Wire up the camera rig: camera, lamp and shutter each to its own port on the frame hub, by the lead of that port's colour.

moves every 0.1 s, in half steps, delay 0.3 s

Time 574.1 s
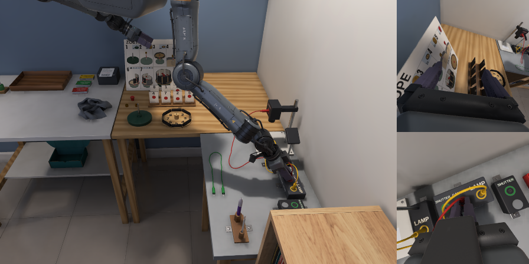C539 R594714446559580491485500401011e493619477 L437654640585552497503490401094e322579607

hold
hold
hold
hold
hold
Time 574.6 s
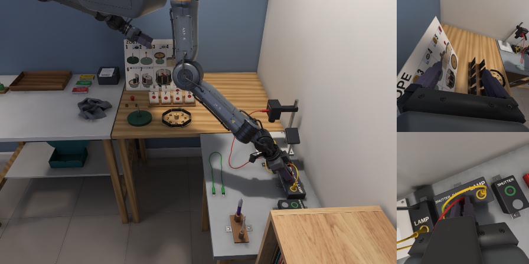C539 R594714446560580491485500401011e493619477 L437654640585552497503490401094e322579607

hold
hold
R489490500498498499500
R476478500491496500503
R456474501478488501500
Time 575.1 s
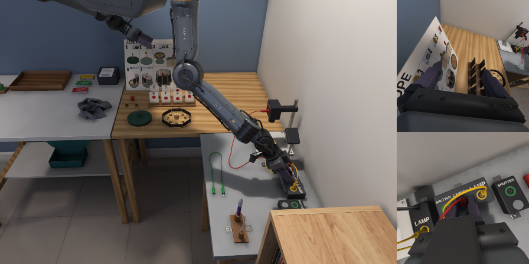C539 R595714446560580491485500401027e493619477 L437654640585552497503490401094e322579607

R443472501463480504500
R434474497453474508500e416490507
R432478497447472512500e424486504
R429482498445472517500
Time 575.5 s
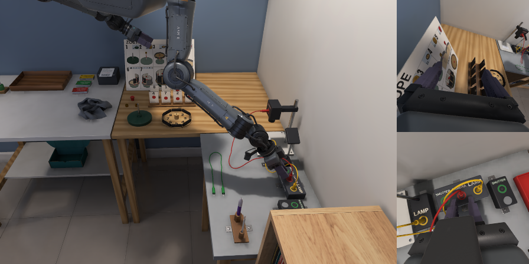C539 R590710446560579487490492401027e484618477 L437654640585552497503490401094e322579607

R425488496445472522500
R424494495445472526500
R422496494447474532503e471476472
R423498493450476535500e483478469
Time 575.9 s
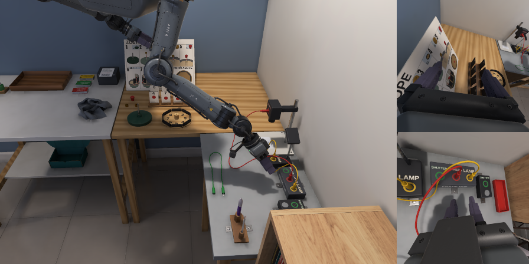C539 R572704445557575467515451414030e467615478 L437654640585552497503490401094e322579607

R426500490453476538500e491488481
R428506495455478544500
R431508494458480547500
R436510492461480551500
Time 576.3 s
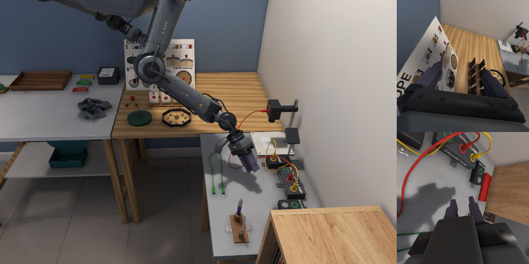C539 R555703444547571448545430444032e460610473 L437654640585552497503490401094e322579607

R440512492466480553500
R449514493470482555500
R455516494474482556503
R466516494478484556500
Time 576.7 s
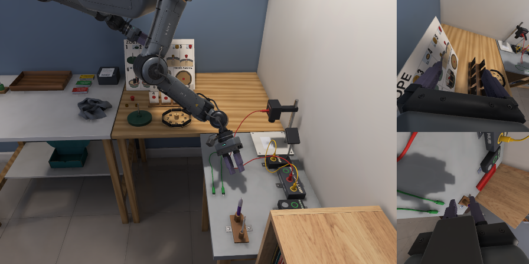C539 R541705442533568435573437472033e461610471 L437654640585552497503490401094e322579607

R474514491484488552500
R483514493489490545500
R490516493493492536500
R493516495496496524500
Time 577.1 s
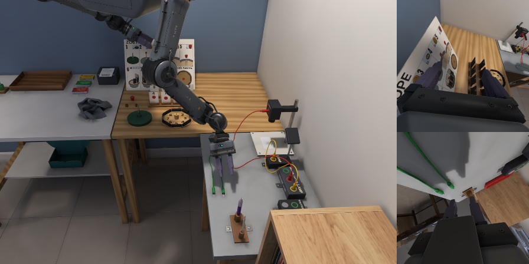C539 R531708441516564425595470494033e469613471 L437654640585552497503490401094e322579607

R497514497498498514500
R499512497499500508500
R501512498
R501510498
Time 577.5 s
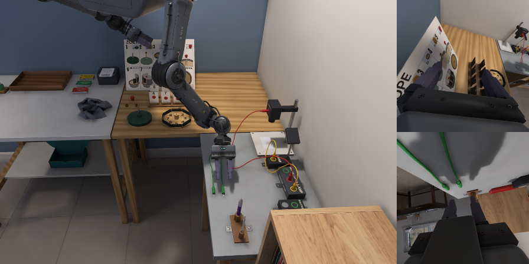C539 R528712439502561421600498501036e476615472 L437654640585552497503490401094e322579607

R499508497
hold
R500502500
hold
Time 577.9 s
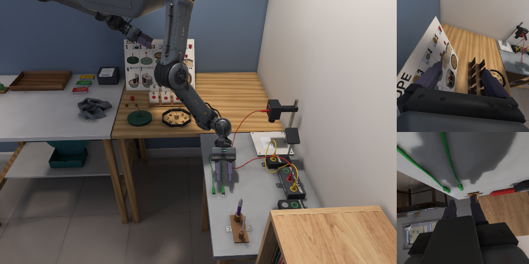C539 R528714439501561421600500501036e478616474 L437654640585552497503490401094e322579607

hold
R501514494500498500491
R501526487
R501530487
R501530492
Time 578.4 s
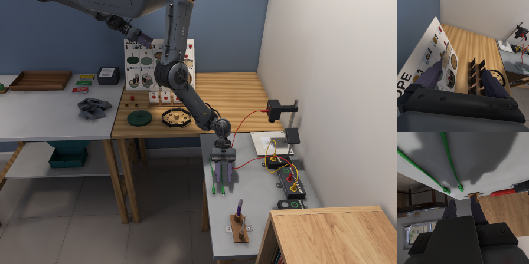C539 R528715438501561421600500501036e478617474 L437654640585552497503490401094e322579607

R500526496
R501518498
R501510498
hold
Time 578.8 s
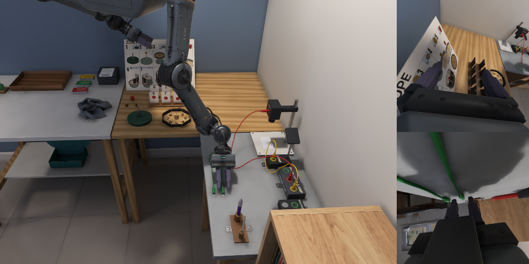C539 R528722436501561421600500502027e481618477 L437654640585552497503490401094e322579607

hold
R500502500502500501474
hold
hold
R497502501500500500500
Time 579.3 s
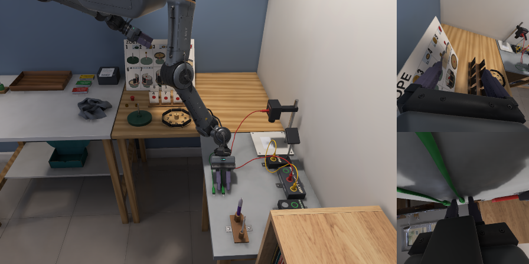C539 R528723436501561420600500502026e483619479 L437654640585552497503490401094e322579607

hold
hold
hold
hold
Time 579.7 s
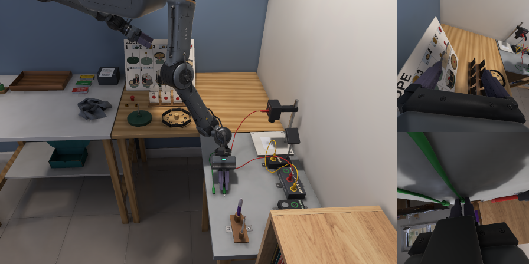C539 R529723436502561421600500502011e483619479 L437654640585552497503490401094e322579607

R500488500500502496500
R504474500501504487500
R515468500506506472500
R524468500510510456500
R534468502514512447500
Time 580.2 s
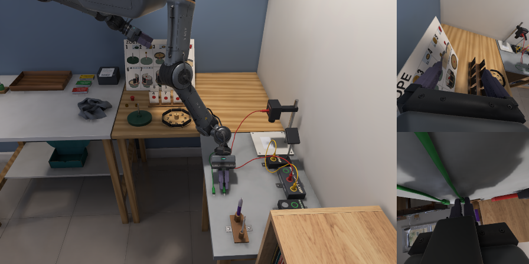C539 R529721436503561421600497501011e482618478 L437654640585552497503490401094e322579607

R545470502518514443500
R555472504523518442500
R560476507526518444500
R564480508530518445500
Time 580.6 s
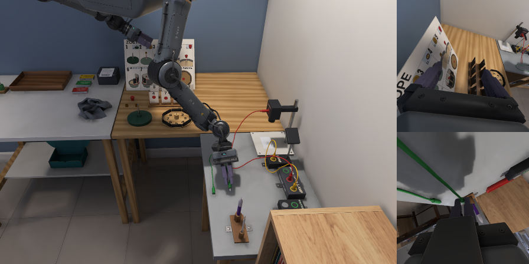C539 R535714436518565426593464491011e473615474 L437654640585552497503490401094e322579607

R569482508534520447500
R571484511539520451500
R574488515541520455500
R576490516544522458500
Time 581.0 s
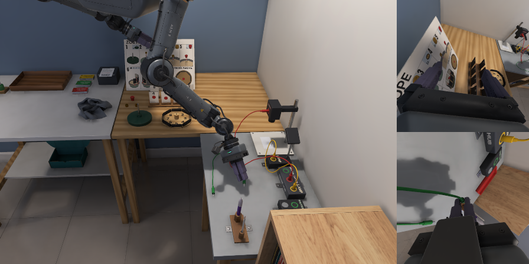C539 R547710438534568435572437471011e466613474 L437654640585552497503490401094e322579607

R577494518547524462500
R576496522551524468500
R570498524552524470500
R567500527552526475500
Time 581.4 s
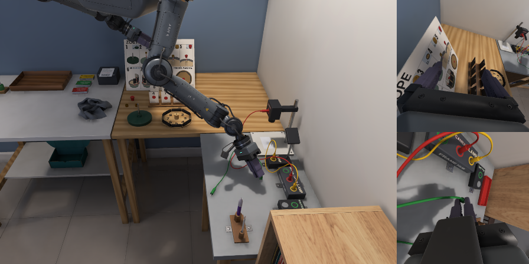C539 R563707440549571450540431440011e466614476 L437654640585552497503490401094e322579607

R563502530554528480500
R556502531553526484500
R546504531549524488500
R532506531540520493500
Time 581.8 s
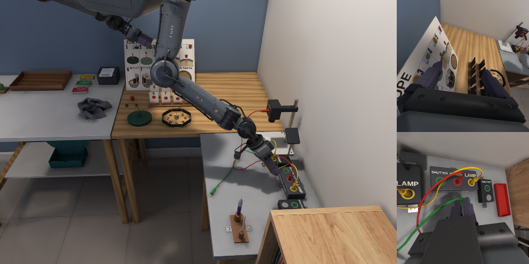C539 R581707447558576471509458410011e472617479 L437654640585552497503490401094e322579607

R525506528532516496500
R516506522522512499500
R513504516513508499500
R510502513
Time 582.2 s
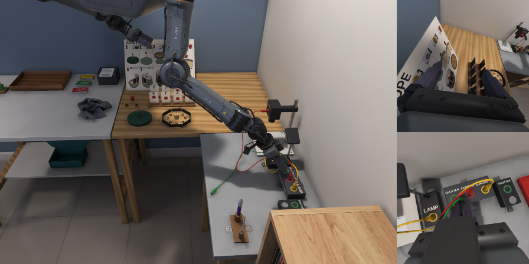C539 R590708453560579487490491401011e481620483 L437654640585552497503490401094e322579607

R509502510
R505502509500500500500
R503500508
R502500505
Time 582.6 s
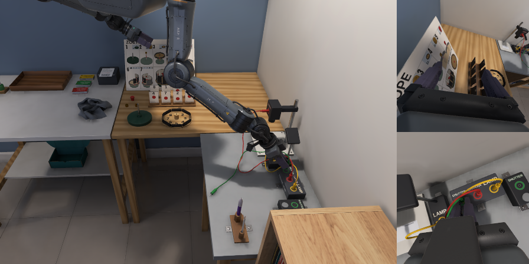C539 R593708457560579491485500401011e484621485 L437654640585552497503490401094e322579607

hold
R502500501
hold
hold
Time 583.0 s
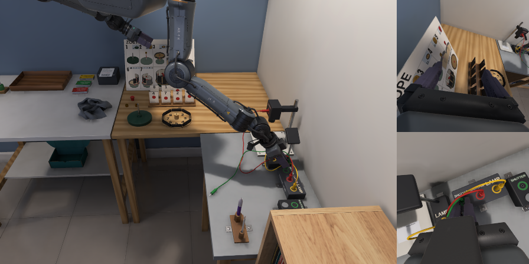C539 R594709458560579491485500401011e485621486 L437654640585552497503490401094e322579607

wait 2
R498506499
R499512497
R501516498
R500518500
R496520500501500503500
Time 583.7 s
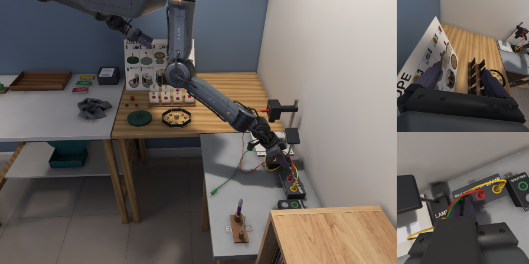C539 R594709458560579491485500401011e485621486 L437654640585552497503490401094e322579607

R492522503500500504500
R488526503501500507500
R485530504
R485526504501500507500
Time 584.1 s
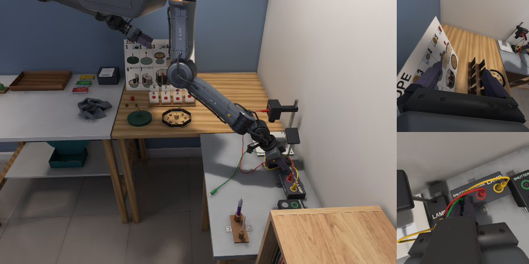C539 R594712458560579491485500401011e487621485 L437654640585552497503490401094e322579607

hold
hold
R489518504501500507500e510502507
R495510502501500503500
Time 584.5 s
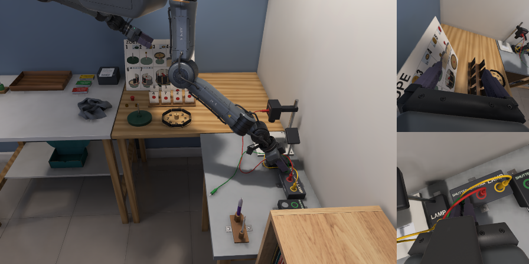C539 R594714458560579491485500401011e488621485 L437654640585552497503490401094e322579607

R497504501
R500500500500500500500
hold
R500500500500500500516
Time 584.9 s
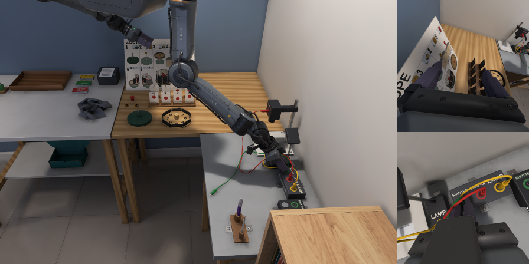C539 R594714458561579491485500401011e488621486 L437654640585552497503490401094e322579607

hold
hold
hold
hold
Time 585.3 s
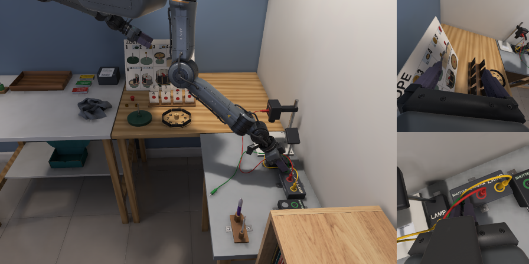C539 R594714458561579491485500401011e488621486 L437654640585552497503490401094e322579607

hold
R500502500
hold
hold
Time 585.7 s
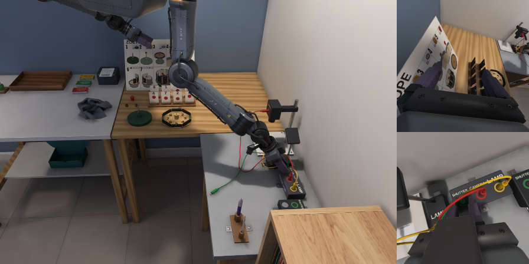C539 R594714458561579491485500401026e488621486 L437654640585552497503490401094e322579607

hold
R489490500497500501500
R477478499493500501503
R455472494478498506500
R438470486463498510500
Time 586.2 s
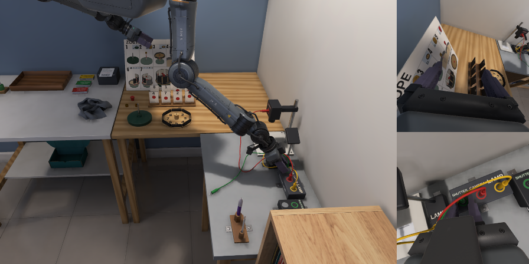C539 R594714458561579491485500401027e488621486 L437654640585552497503490401094e322579607

R428472480452496516500
R422476475445496526504
R414482472447496536500
R411488470451496542500
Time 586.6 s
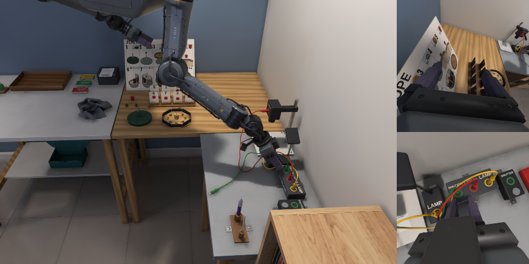C539 R587709457558579482486488402027e477620488 L437654640585552497503490401094e322579607

R408494467457498549500
R405498468465498557500
R409502469474498561500
R410506467481500564500
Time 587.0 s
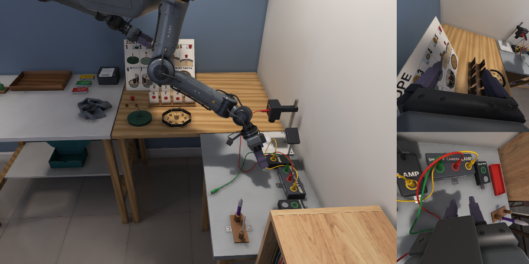C539 R566704450539577450500446416031e468618487 L437654640585552497503490401094e322579607

R417508471491500566500
R422510475500500565503
R429514478509500565500
R436516481516502564504
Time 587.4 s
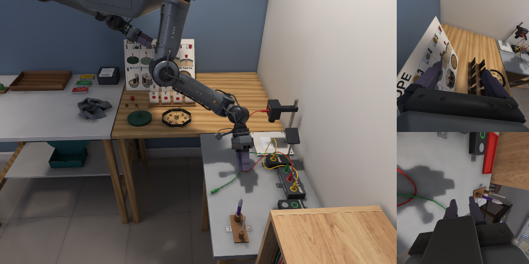C539 R545704444506575434528436429031e472618482 L437654640585552497503490401094e322579607

R449516487523502558500
R462518492529502549500
R472518494527502538500
R484516497523502527500
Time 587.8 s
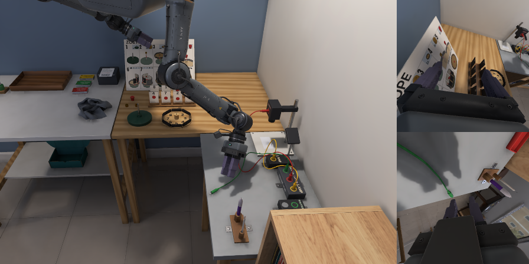C539 R529707439470573438554460426031e481618476 L437654640585552497503490401094e322579607

R490514498518502519500
R494514499510502511500
R494514499505500504500
R498512499
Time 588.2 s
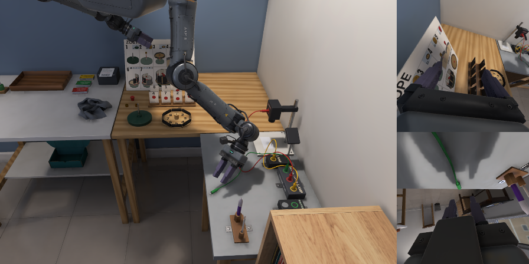C539 R523711438448571453561493421035e488618477 L437654640585552497503490401094e322579607

R499510497
R499508497500500500500
hold
R500502500
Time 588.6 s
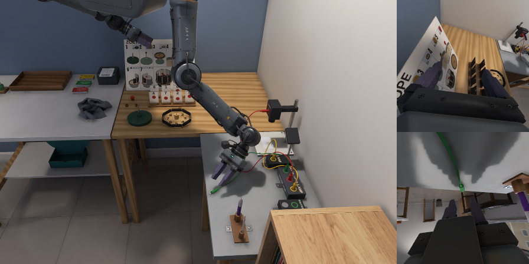C539 R522714438444571457561500421035e491619479 L437654640585552497503490401094e322579607

hold
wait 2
R498512495500500500492
R493526491500498500500
R492532492
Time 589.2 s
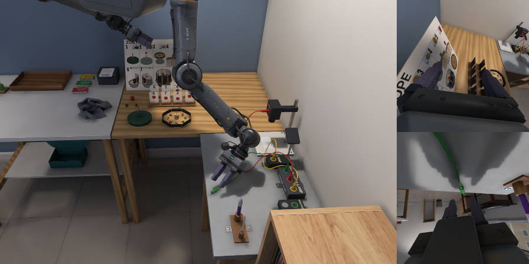C539 R521715437444571457561500421035e491620480 L437654640585552497503490401094e322579607

R492530494
R497524497
R498518499
R500510500
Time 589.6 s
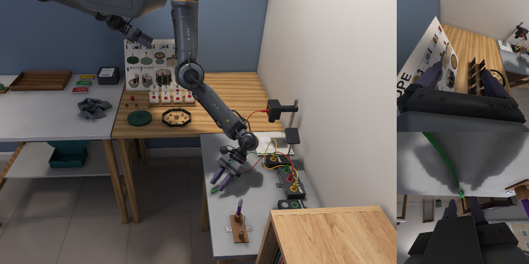C539 R520720436444570456561500421035e494620482 L437654640585552497503490401094e322579607

hold
R498502499500500500474
hold
hold
